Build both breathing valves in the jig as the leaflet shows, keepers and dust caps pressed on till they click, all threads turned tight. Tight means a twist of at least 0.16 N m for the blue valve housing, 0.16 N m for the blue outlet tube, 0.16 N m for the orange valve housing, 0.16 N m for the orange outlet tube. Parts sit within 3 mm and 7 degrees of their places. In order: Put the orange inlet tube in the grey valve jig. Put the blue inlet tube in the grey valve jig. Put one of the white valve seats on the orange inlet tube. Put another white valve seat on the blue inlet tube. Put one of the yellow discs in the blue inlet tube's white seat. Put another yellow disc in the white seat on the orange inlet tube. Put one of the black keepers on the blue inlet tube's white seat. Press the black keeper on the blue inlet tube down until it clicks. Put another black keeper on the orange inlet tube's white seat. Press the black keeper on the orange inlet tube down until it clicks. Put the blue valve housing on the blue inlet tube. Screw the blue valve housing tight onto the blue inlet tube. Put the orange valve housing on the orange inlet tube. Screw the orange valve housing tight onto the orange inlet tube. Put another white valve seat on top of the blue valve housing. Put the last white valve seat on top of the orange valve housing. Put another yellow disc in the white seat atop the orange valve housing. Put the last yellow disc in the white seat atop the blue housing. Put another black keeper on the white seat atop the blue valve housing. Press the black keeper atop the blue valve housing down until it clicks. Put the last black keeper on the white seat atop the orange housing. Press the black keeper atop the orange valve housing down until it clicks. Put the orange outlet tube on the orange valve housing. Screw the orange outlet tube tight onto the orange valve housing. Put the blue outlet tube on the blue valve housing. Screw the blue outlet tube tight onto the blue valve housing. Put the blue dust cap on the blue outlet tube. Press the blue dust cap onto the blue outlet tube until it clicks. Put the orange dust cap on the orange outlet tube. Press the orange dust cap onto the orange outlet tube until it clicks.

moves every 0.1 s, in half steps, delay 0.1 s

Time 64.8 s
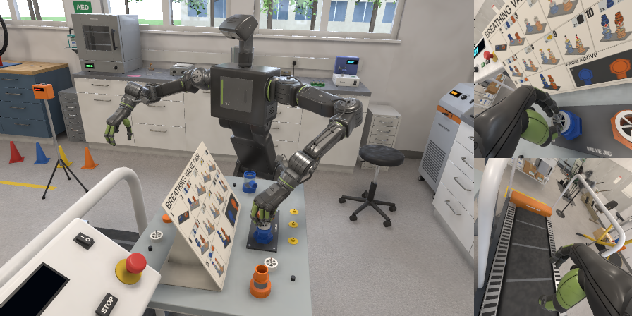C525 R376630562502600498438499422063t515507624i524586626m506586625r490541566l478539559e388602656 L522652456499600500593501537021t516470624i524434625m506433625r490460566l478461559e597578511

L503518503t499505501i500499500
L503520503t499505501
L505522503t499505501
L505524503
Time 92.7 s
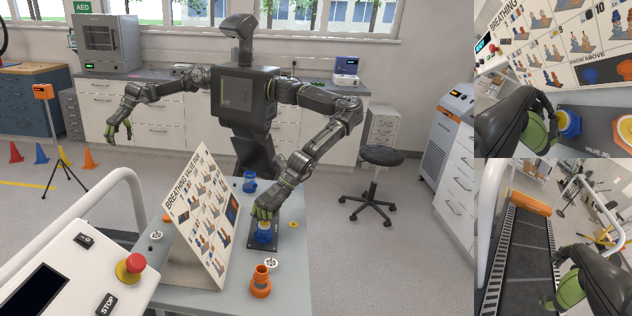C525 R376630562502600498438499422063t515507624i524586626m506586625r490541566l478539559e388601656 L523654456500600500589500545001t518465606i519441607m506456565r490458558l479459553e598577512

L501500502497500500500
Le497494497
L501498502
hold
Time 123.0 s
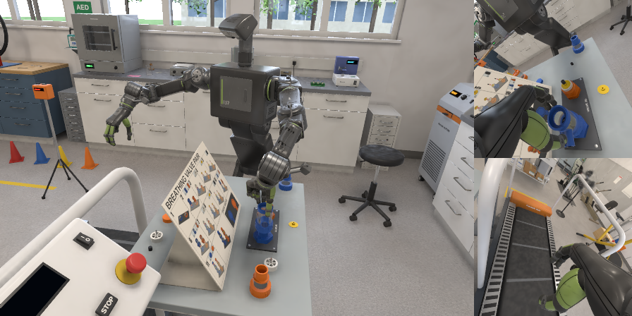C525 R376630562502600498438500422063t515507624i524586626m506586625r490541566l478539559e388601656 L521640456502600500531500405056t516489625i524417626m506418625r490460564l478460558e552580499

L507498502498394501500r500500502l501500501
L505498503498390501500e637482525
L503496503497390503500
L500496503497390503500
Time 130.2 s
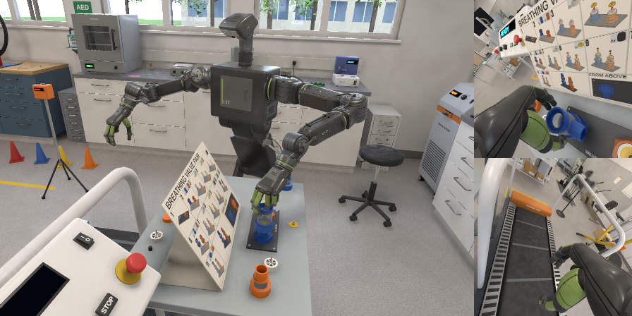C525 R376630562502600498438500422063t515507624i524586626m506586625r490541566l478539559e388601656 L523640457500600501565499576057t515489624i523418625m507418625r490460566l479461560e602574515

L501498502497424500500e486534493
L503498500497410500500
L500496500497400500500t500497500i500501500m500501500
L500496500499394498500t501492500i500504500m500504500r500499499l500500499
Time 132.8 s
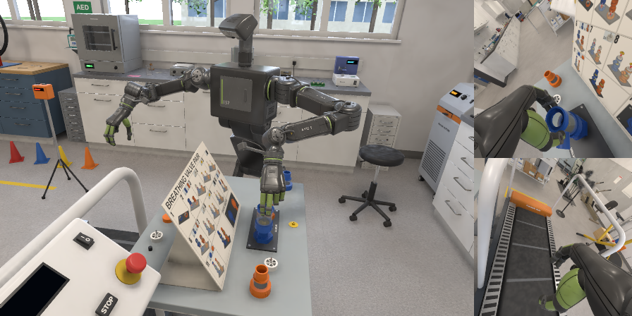C525 R376630562502600498438499422063t515507624i524586626m506586625r490541566l478539559e388601656 L523640457500600501527499596043t516482624i523424625m506425625r490460563l479461556e600579513

L498498501500578503500r500500497l500500498
L500498500500572500500r500500497l500500498
L500498500500570500500
L500498500498570501500r499499497l500499498
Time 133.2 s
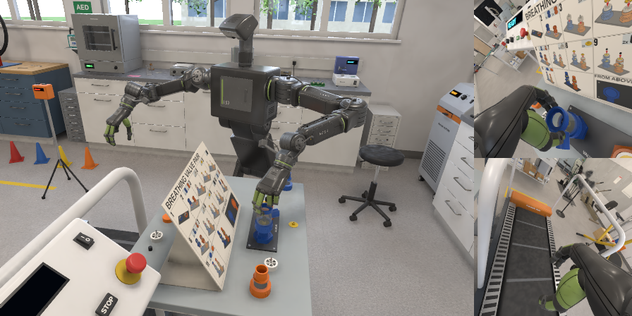C525 R376630562502600498438500422063t515507624i524586626m506586625r490541566l478539559e388601656 L523640456501600501575499566042t515482624i524425625m507425625r491460559l479461554e602579515

L500498500498570501500
L498498501501576502500e465506477
L498498501501584502500
L498498501498590501500r500498499l500499499
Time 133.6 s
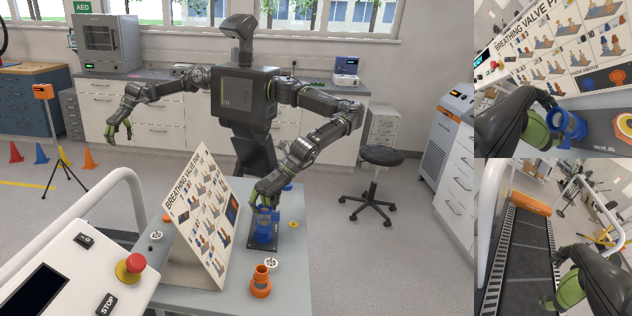C525 R376629562502600498438499422063t515507624i524586626m506586625r490541566l478539559e388600657 L523640456500600501599500517042t515482624i524425625m507425625r490459557l479460552e596580511

L497498503500600500500
L498496504500606500500e395508454
L498496504500610500500
L500496503499610498500
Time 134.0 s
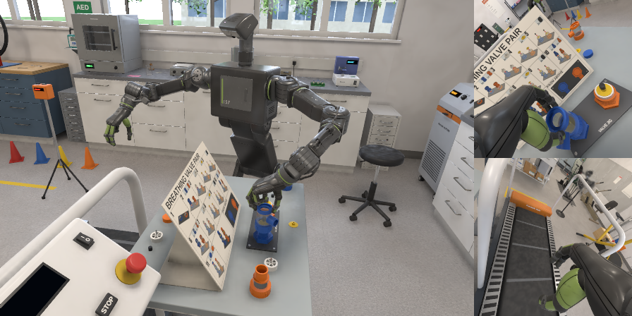C525 R376630562502600498438500422063t515507624i524586626m506586625r490541566l478539559e388601656 L522640456499600500583501445042t515482624i524425625m507425625r490457556l478459551e575583502

L500496503499610498500
L503496503499602498500t500487498i499507499m500506499
L503494503499564498500t500496500i500502500m500502500
L503494503500524497500t500501500i500499500m500499500
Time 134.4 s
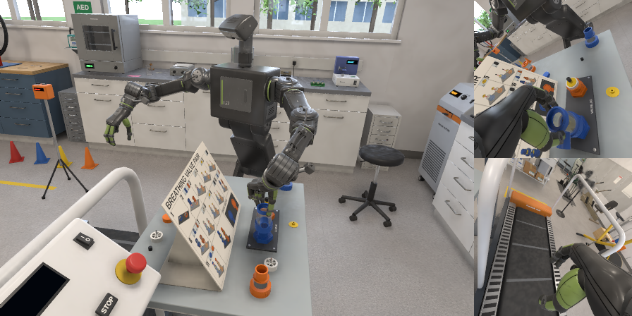C525 R376630562502600498438500422063t515507624i524586626m506586625r490541566l478539559e388601656 L521640457498600501523501403043t515482624i524424625m507425625r490457556l478459551e550583499

Lt500503500i500497500m500497500
Lt500504500i500495500m500495500
Lt500506500i500494500m500494500r500501502l500500503
Lt500504500r500502506l500501503
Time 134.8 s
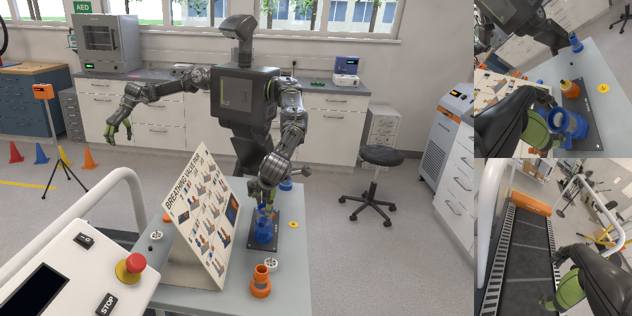C525 R376630562502600498438499422063t515507624i524586626m506586625r490541566l478539559e388601657 L522640457499600501518501402051t515486625i524420626m507421625r490457556l478459551e548583499

Li499498500r500501504l501502506
Li499500500r500501503l500501504
Lr500500502l500500503
L503498503498492501500l500500502
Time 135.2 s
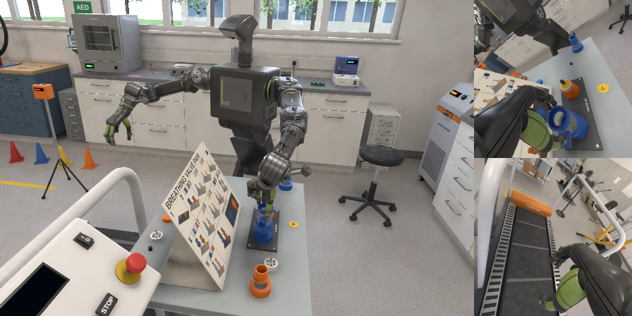C525 R376630562502600498438500422063t515507624i524586626m506586625r490541566l478539559e388601657 L522640456500600501518501402057t515489624i524417626m507418625r490459561l478461557e548583499

L503498503497454500500t500499500r500500502e559496496
Re502502499 L504500502499414498500r500500502
L506500501500396500500r500500502l501500501e631502515
L507502502500390503500r500500502
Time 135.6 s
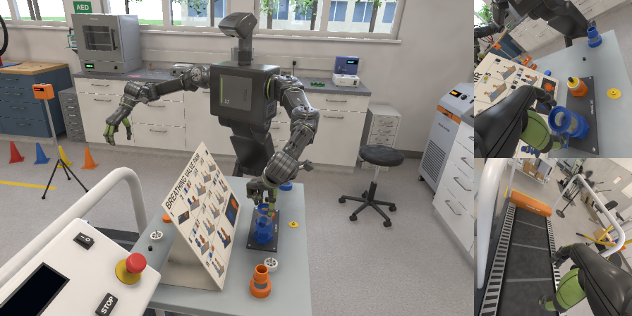C525 R376630562502600498438500422063t515507624i524586626m506586625r490541566l478539559e388601657 L522640456501600500558499418056t515489624i524417626m507418625r490459564l478461558e568584500

L504494502500390503500e627488536
L503498503500392503500l500500501
L500498503498398501500r500501501
L500496503498404501500
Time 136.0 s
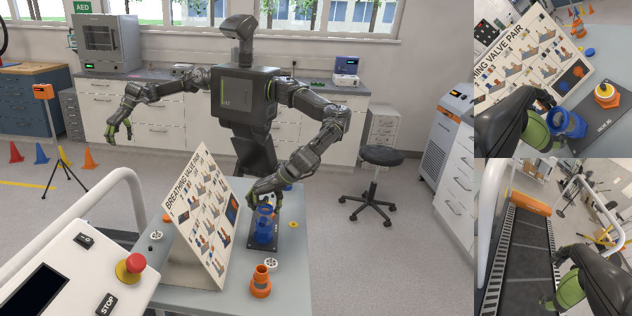C525 R376629562502600498438499422063t515507624i524586626m506586625r490541566l478539559e388601656 L523640456501600500600499494056t515489624i524417626m507418625r490459565l479461560e593581509

L501498502498414501500
L501498502498424501500
L503498503501430502500
L503498503501432502500
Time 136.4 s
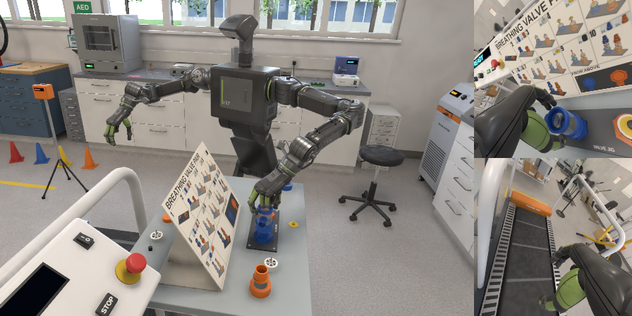C525 R376630562502600498438500422063t515507624i524586626m506586625r490541566l478539559e388602656 L523640456501600500589499545056t515489624i524417626m507418625r490460566l479461560e602578514

L501498504500432500500
L500498503499432498500
Re501500502 L501498502499426498500e489520493
L501498502497412500500
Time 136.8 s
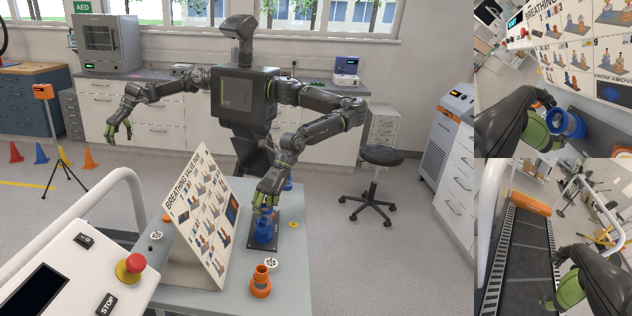C525 R376630562502600498438500422063t515507624i524586626m506586625r490541566l478539559e388601656 L523640457501600501555499583056t515489624i524417626m507418625r490460566l479461560e602579514

L503498500498400501500t500499500
L502496499499394498500t500494500i500502500m500503500r500500499l500500499
L500496500499402498500t500499500i500500499m499500500r500499500l501500500
L500498503499442498500t500493500i500503500m499504500r500499499l500500499
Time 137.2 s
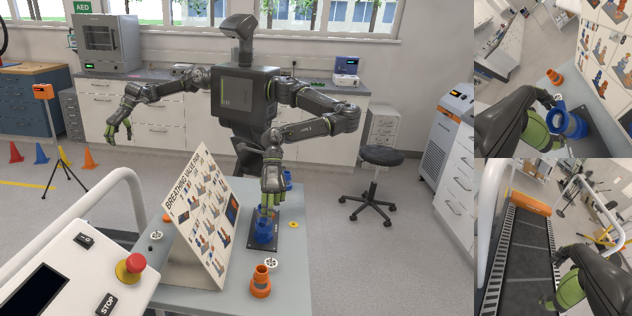C525 R376630562502600498438500422063t515507624i524586626m506586625r490541566l478539559e388601656 L523640456499600500485500599052t515486625i523418626m507419625r490460566l478461559e590583508

L503498503499480498500t500499500i500501500m500501500r500500501l501500500
L504498502t500493499i500504500m500504499r500500499l500500499
Lt499502500i500501500m501500500r500500501l500500501
hold
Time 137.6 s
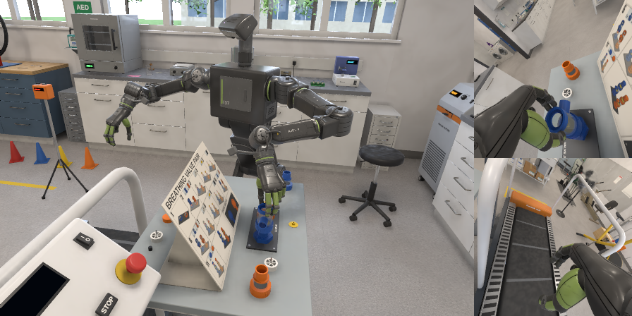C525 R376630562502600498438499422063t515507624i524586626m506586625r490541566l478539559e388601656 L523640457500600499468501595046t516482624i523421625m506421625r490460565l479461559e588584507

Lt499502500i500501500
Li500505500
L501500502503500500500m499500500
Li500505500
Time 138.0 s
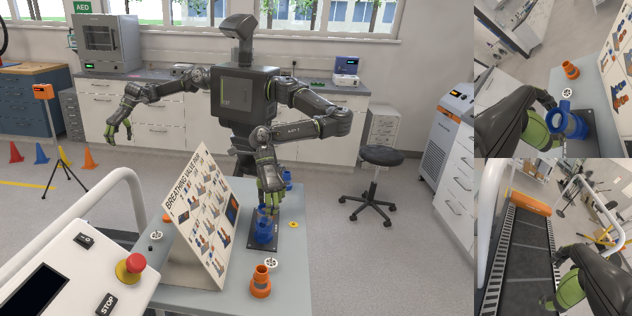C525 R376630562502600498438500422063t515507624i524586626m506586625r490541566l478539559e388601656 L523640457500600500468500595048t515485624i524424625m507421625r490460566l479461560e588584507

Lt500498500i500501500m500501500l500500499
L501498502500528500500t501490499i500502499m500504499r500500498l500500498
L501500502500572500500t501484498i499505499m500507499r500500497l501500497
L503500500501596502500t501482497i499508499m500507499
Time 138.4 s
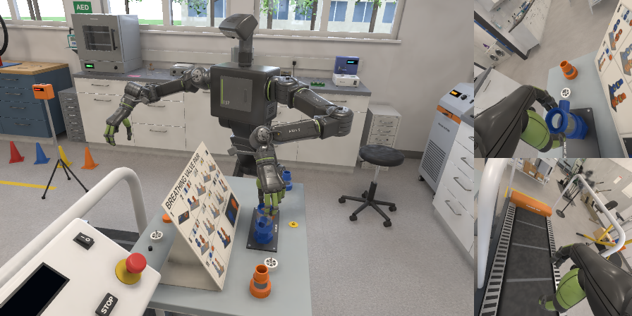C525 R376630562502600498438500422063t515507624i524586626m506586625r490541566l478539559e388601656 L522640457500600501483499599045t515483624i524424625m506423625r490460565l478461559e593583509

L506498501500598503500i499509499m500506499r500500497l501499497
L504498499500592503500t500483497i499511499m500508499r500500497e539484525
L502500499501582502500m500508498r500500497l500500498
L499500498501574502500r500500497l500500498
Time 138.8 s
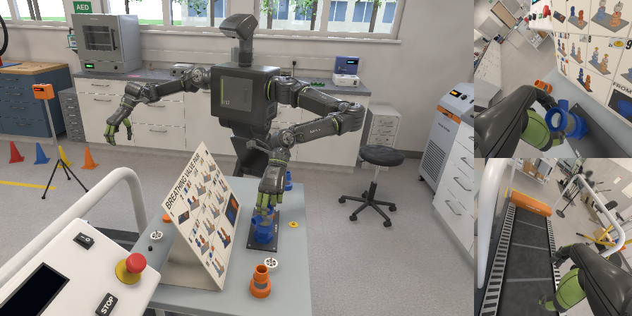C525 R376629562502600498438499422063t515507624i524586626m506586625r490541566l478539559e388601656 L523640456500600501551499586043t516482624i523425626m506424625r490460562l479460555e602581515

L500500500500572503500
L503500500500572503500r500499497l500499498
L502498499500570500500
L500500500500572500500r500499498l500499498e469508478
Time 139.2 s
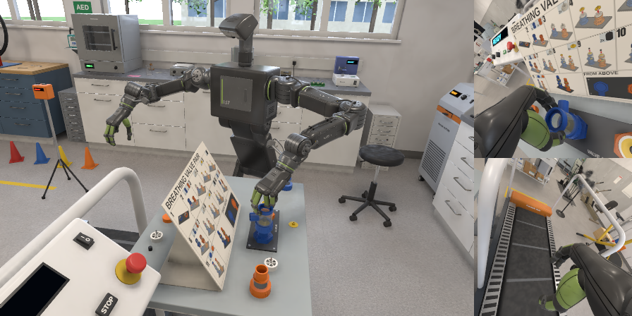C525 R376630562502600498438499422063t515507624i524586626m506586625r490541566l478539559e388601656 L523640456500600501588500547043t516482624i523425626m506424625r490459559l479459553e601582514

L500500500501578502500
L498498501500582503500r499499498l500499498
L498498501500590503500e430508462
L498498501500600500500
